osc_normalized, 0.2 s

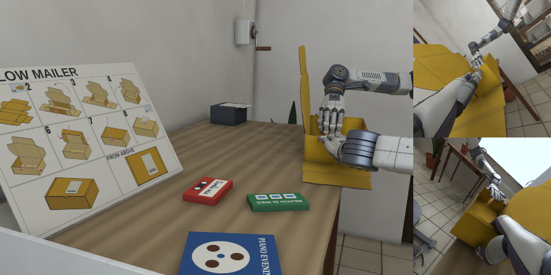R 572 -124 809, -2 18 -98, -8 98 18, 4, tips 15 35 123, 20 54 124, 4 55 124, -12 64 121, -28 58 109. L 525 162 779, 15 -51 -85, -23 81 -53, 29, tips 55 -104 74, 27 -143 97, 4 -153 102, -17 -144 98, -41 -124 81. Base. Camera 484 1091 1079, 40 -89 -24, -91 -41 0

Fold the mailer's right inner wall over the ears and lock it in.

[0.001, -0.002, -0.007, -0.012, -0.001, 0.005, 1.00, 0.000, 0.000, 0.000, 0.000, 0.000, 0.000, 0.000, 0.000, 0.000, -0.005, -0.011, 0.000, 0.000, 0.000, 0.000, 0.000, 0.000, 0.000, 0.000, 0.000, 0.000, 0.44, 0.000, 0.000, 0.000, 0.001, -0.005, -0.007, 0.000, 0.000, 0.000, 0.000, 0.000, 0.000, 0.008, -0.001, 0.002, 0.000, 0.000, 0.000]
